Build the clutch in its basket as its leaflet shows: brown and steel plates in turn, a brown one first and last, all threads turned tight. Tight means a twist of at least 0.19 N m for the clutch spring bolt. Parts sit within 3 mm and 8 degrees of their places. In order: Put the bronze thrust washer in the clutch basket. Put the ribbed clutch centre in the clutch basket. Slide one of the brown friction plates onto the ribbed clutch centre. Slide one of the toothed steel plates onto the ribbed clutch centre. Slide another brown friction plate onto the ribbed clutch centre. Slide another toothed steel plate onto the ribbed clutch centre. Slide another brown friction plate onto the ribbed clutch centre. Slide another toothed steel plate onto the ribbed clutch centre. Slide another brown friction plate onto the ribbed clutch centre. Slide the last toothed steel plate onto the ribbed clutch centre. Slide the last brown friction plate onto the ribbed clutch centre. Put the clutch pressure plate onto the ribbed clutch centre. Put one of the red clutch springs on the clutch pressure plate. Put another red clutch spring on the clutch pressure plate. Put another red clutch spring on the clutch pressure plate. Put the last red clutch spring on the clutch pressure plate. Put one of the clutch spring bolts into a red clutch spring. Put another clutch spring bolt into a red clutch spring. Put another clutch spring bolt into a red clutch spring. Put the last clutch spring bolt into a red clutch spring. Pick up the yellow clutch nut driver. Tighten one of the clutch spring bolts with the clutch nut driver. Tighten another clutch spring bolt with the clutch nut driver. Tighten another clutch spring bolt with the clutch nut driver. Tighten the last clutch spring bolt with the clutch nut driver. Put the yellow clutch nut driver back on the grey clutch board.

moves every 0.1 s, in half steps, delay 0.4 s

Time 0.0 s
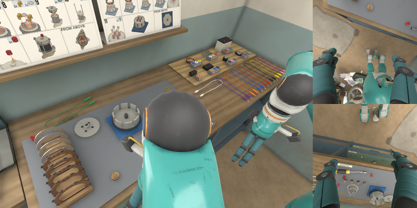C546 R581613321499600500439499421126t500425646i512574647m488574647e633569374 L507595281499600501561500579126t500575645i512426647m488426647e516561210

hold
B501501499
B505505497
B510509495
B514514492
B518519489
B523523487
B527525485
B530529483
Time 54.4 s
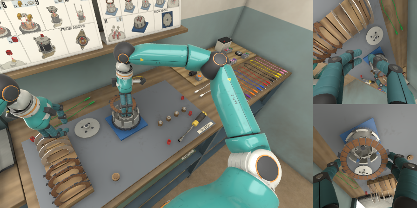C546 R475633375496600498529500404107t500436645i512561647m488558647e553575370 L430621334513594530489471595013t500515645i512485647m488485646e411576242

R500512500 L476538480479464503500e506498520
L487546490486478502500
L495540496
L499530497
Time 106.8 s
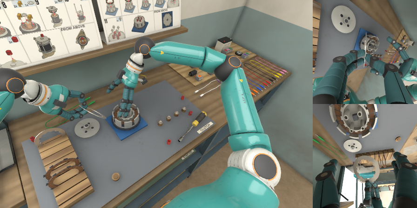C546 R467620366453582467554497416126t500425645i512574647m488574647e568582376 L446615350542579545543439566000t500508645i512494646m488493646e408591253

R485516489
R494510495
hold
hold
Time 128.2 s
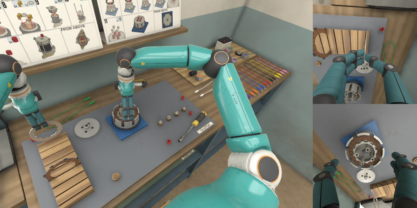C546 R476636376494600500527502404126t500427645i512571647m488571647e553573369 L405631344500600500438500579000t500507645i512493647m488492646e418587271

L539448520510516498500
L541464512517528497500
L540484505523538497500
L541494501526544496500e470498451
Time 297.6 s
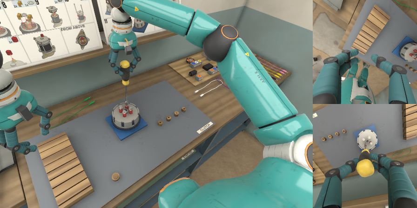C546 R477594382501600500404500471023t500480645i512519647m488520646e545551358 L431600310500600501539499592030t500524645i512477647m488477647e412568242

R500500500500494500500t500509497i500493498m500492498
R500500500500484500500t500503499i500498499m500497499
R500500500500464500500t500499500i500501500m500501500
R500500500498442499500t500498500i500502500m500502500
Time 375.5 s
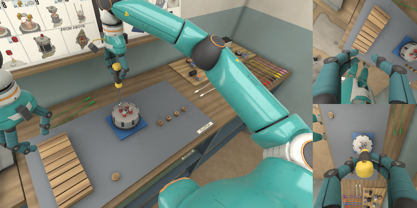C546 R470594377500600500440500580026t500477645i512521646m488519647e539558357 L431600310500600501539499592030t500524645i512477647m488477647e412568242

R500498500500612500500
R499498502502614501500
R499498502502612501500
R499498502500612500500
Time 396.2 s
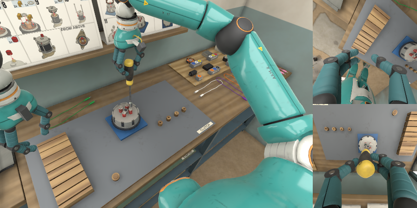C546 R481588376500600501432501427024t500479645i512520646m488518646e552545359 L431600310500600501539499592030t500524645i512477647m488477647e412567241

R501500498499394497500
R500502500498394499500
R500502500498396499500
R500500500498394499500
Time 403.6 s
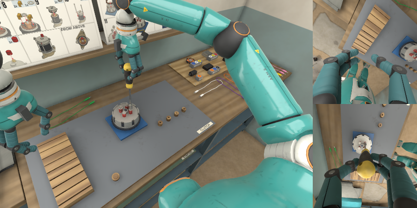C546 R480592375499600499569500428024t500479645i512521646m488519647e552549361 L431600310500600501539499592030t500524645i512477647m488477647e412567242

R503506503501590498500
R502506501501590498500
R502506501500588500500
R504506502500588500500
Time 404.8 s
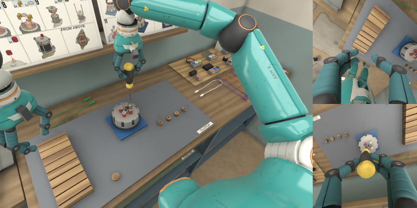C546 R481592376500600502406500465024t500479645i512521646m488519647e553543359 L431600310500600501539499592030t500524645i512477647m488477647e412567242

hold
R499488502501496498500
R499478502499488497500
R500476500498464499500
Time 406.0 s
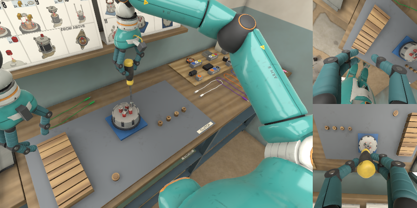C546 R481588376500600501434501425024t500479645i512521646m488519647e553543358 L431600310500600501539499592030t500524645i512477647m488477647e412567242

R501502498500396500500
R500500500498396499500
R500500500499398497500
R498500499499398497500
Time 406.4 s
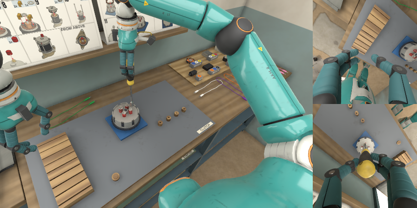C546 R481588376500600502504502400024t500479645i512521646m488519647e552546359 L431600310500600501539499592030t500524645i512477647m488477647e412567242

R498502499498396499500
R500502500498396499500e501504503
R500500500498396499500
R501498498498398499500
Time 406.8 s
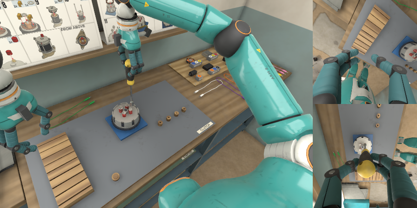C546 R481588376500600502572501431024t500479645i512521646m488519647e552548360 L431600310500600501539499592030t500524645i512477647m488477647e412567242

R501500498498398499500
R500502500498396499500
R500502500498398499500
R500500500498398499500
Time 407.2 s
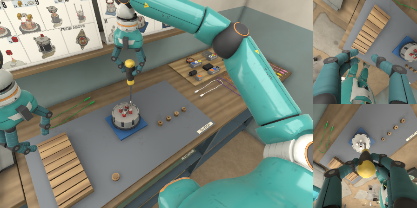C546 R481588376500600501600500501024t500479645i512521646m488519647e552550361 L431600310500600501539499592030t500524645i512477647m488477647e412568242

R500500500498396499500
R498500499498396499500e498490495
R500500500498398499500
R500498500498400499500
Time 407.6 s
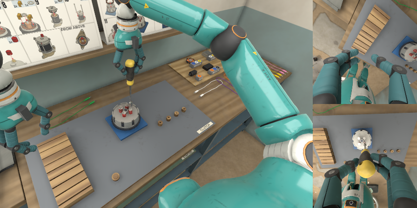C546 R481589376500600500571500570024t500479645i512521646m488519647e552552362 L431600310500600501539499592030t500524645i512477647m488477647e412568242

R500504500498408499500
R500504500498432499500
R500504500498456499500
R500502500500480500500
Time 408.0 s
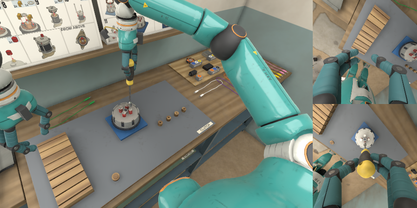C546 R481588375501600500502500600024t500479645i512521646m488519647e551551361 L431600310500600501539499592030t500524645i512477647m488477647e412567241

hold
hold
R500500500500500500500
hold
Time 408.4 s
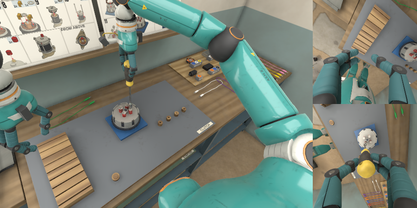C546 R481589375502600499458501591024t500479645i512521646m488519647e550553362 L431600310500600501539499592030t500524645i512477647m488477647e412567242

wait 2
R501498498500482500500
R501496498502464501500
R501494498503458499500
R501494498503460499500
R498496499502474501500
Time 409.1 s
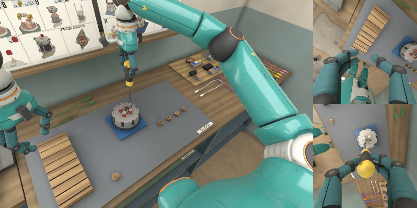C546 R481590375501600500457501590024t500479645i512521646m488519647e551553362 L431600310500600501539499592030t500524645i512477647m488477647e412567241

hold
R500500500
hold
hold
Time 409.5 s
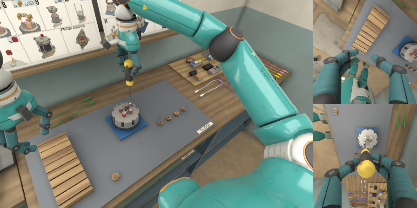C546 R481589375501600502433500575024t500479645i512521646m488519647e551553362 L431600310500600501539499592030t500524645i512477647m488477647e412567241

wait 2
R500502500500498500500
R499506502498494499500
R499510502
R500510500
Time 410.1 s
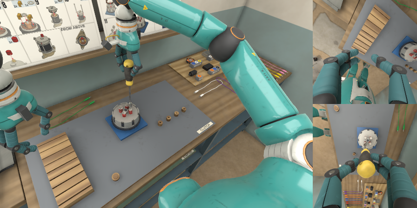C546 R481589375501600502431499572024t500479645i512521646m488519647e551553362 L431600310500600501539499592030t500524645i512477647m488477647e412567241

R500510500
R500508500
R500508500
R500506500
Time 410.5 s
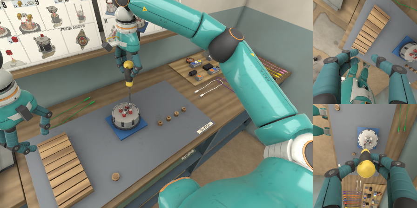C546 R481590375501600502429500570024t500479645i512521646m488519647e551554362 L431600310500600501539499592030t500524645i512477647m488477647e412567241

R500506500501506498500
R500508500501516498500
R500508500500534500500
R500508500500554500500
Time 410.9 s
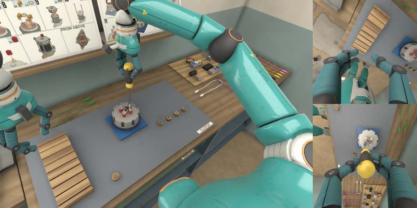C546 R481592375501600502429500570024t500479645i512521646m488519647e551555363 L431600310500600501539499592030t500524645i512477647m488477647e412567241

R500506500500570500500
R500506500500584500500
R500506500501590498500
R499506502501590498500
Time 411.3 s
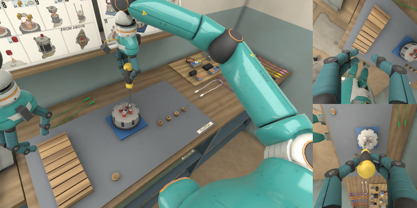C546 R481592375502600502442500582023t500479645i512521646m488519647e551555362 L431600310500600501539499592030t500524645i512477647m488477647e412567241

R497506501500592500500
R498506499500592500500
R500506500500592500500
R499506502500592500500
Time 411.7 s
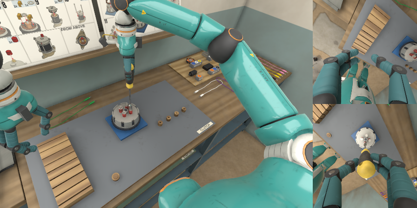C546 R481592375502600501500499600023t500479645i512521646m488519647e551554362 L431600310500600501539499592030t500524645i512477647m488477647e412567242

R499506502500592500500
R499506502501590498500
R499506502501590498500
R500506500500592500500
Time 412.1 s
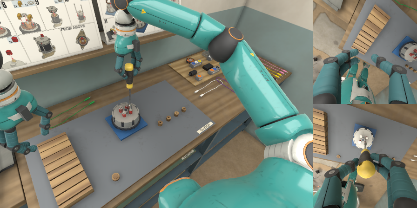C546 R481592375502600499563500578023t500479645i512521646m488519647e550553362 L431600310500600501539499592030t500524645i512477647m488477647e412567242

R499506502500592500500
R499506502500592500500
R499506502500592500500
R499504502500592500500
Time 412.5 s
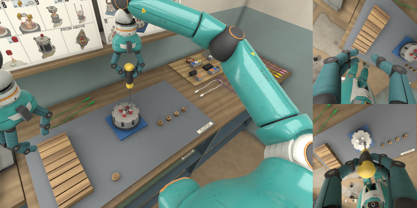C546 R480592375501600498598500522023t500479645i512521646m488519647e551552361 L431600310500600501539499592030t500524645i512477647m488477647e412567242

R500504500500590500500
R502506501501590498500
R502506501501592498500
R500506500500592500500
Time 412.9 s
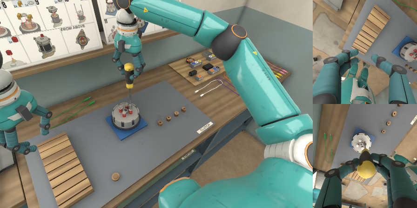C546 R480592376499600498589500455023t500479645i512521646m488519647e552551362 L431600310500600501539499592030t500524645i512477647m488477647e412567241

R501506503500592500500
R501506503500590500500
R500506500500590500500
R500506500500592500500
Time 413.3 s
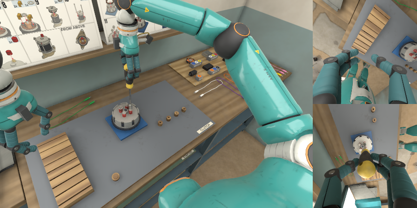C546 R480592376498600499542500409023t500479645i512521646m488519647e553550361 L431600310500600501539499592030t500524645i512477647m488477647e412567241

R502504501500592500500
R503506499501590498500
R501506498501590498500
R500506500500592500500
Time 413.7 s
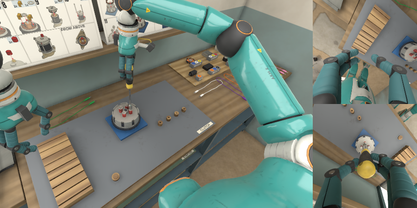C546 R480592376497600500476500403024t500479645i512521646m488519647e554548361 L431600310500600501539499592030t500524645i512477647m488477647e412567241

R500506500500590500500
R503506499500574500500
R501506498500554500500
R500506500501530498500
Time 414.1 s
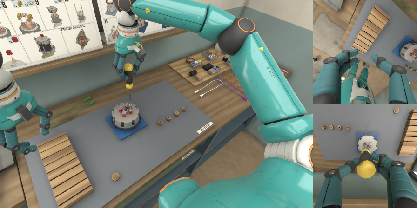C546 R481592376498600502421500439024t500479645i512521646m488519647e554546360 L431600310500600501539499592030t500524645i512477647m488477647e412567241

R500506500501512498500t500512496m500489496
hold
hold
R500488500498496499500
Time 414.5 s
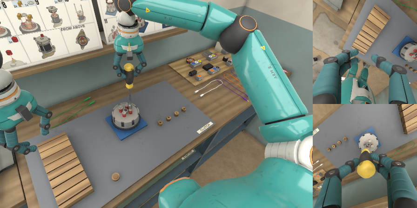C546 R481592376499600503401499483024t500479645i512521646m488519647e554544360 L431600310500600501539499592030t500524645i512477647m488477647e412567241

R497478501498486499500
R498478499500460500500
R499484497501434498500
R500492500499412497500
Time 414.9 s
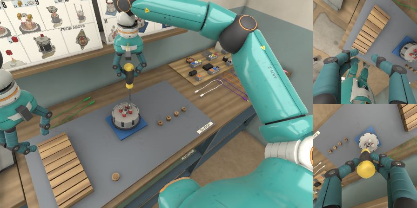C546 R481592376500600503401500486024t500479645i512521646m488519647e554544359 L431600310500600501539499592030t500524645i512477647m488477647e412567241

R500498500499400497500
R500502500499396497500
R500500500500396496500
R498500499500396496500
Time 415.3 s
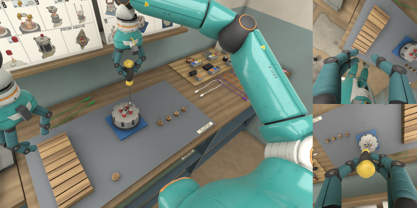C546 R481588375500600503413501451024t500479645i512521646m488519647e553544359 L431600310500600501539499592030t500524645i512477647m488477647e412567241

R498500499497396497500
R500500500497394497500
R500500500499394497500
R501500498499394497500
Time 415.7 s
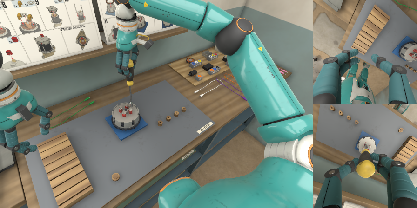C546 R481588376500600503472503404024t500479645i512521646m488519647e553546360 L431600310500600501539499592030t500524645i512477647m488477647e412567241

R499500497497396497500
R498500499497394497500
R500500500499394497500
R500502500498394499500
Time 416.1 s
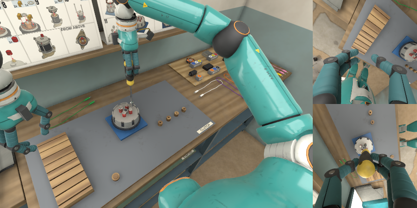C546 R481588376501600502548502412024t500479645i512521646m488519647e552548360 L431600310500600501539499592030t500524645i512477647m488477647e412567241

R500500500496394498500
R500500500497396497500
R500500500497396497500e501500498
R500500500496394498500e503492497
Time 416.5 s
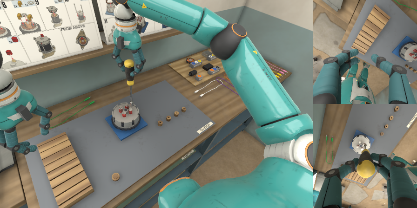C546 R481588375501600502596499473024t500479645i512521646m488519647e551550361 L431600310500600501539499592030t500524645i512477647m488477647e412567241

R500498500496394498500
R501498498496394498500e501496498
R500502500496396498500
R500500500498398499500
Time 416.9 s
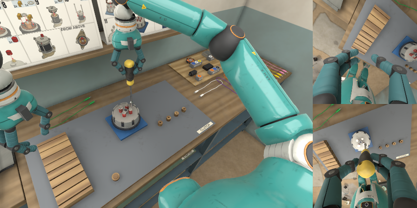C546 R481589375502600502587498549024t500479645i512521646m488519647e550551361 L431600310500600501539499592030t500524645i512477647m488477647e412567241

R500502500496404498500
R500502500496428498500e501498498
R500504500498456499500
R501502498500478500500e505490498
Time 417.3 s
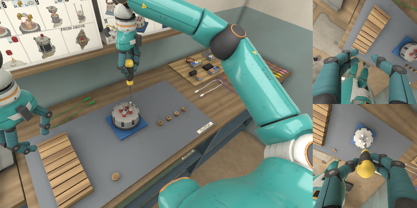C546 R481589375502600501527498596024t500479645i512521646m488519647e551551361 L431600310500600501539499592030t500524645i512477647m488477647e412567241

hold
hold
hold
hold
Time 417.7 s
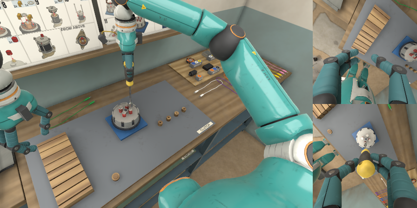C546 R481589375502600501481500598024t500479645i512521646m488519647e550551361 L431600310500600501539499592030t500524645i512477647m488477647e412567242

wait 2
R500502500500508500500
R497506501499524502500
R497508501499534502500
R500508500500532500500
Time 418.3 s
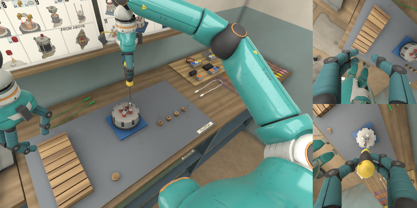C546 R481589375502600501480499598024t500479645i512521646m488519647e551550361 L431600310500600501539499592030t500524645i512477647m488477647e412567242

R500506500500522500500
R500506500
R500506500
R500506500500500500500
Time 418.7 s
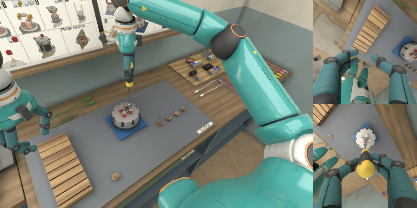C546 R481591375501600500497500600024t500479645i512521646m488519647e551551361 L431600310500600501539499592030t500524645i512477647m488477647e412567241

R500504500500506500500
R500504500500518500500
R500506500500536500500
R500508500500554500500
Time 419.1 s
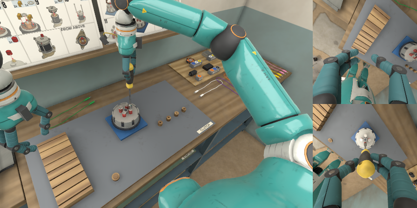C546 R481592375501600500504500600024t500479645i512521646m488519647e551551361 L431600310500600501539499592030t500524645i512477647m488477647e412567241

R498504499500568500500
R498500499500580500500
R498504499502586501500
R497506501502588501500
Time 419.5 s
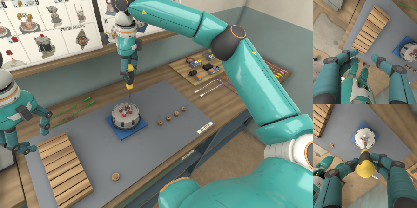C546 R481593375501600500524500597024t500479645i512521646m488519647e551551362 L431600310500600501539499592030t500524645i512477647m488477647e412567241

R499506502500588500500
R499506502500588500500
R499506502501590498500
R497506501501590498500
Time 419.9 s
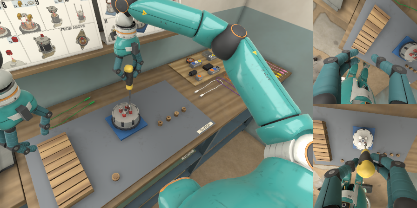C546 R480594375500600499575500566024t500479645i512521646m488519647e552551361 L431600310500600501539499592030t500524645i512477647m488477647e412567241

R499506502500588500500
R499506502500588500500
R501504503500588500500
R499504502500588500500
